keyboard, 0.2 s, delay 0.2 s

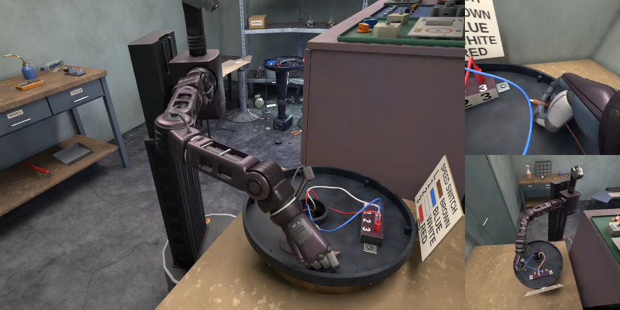R 153 497 428, 48 87 12, 25 0 -97, 1, tips 15 28 90, 16 46 91, 6 37 56, -8 34 51, -18 33 46. Base. Camera 575, -4 51 86, 100 7 0

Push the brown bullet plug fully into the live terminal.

> r12 j1 x1 index 1 -2 -1 little 0 1 -1
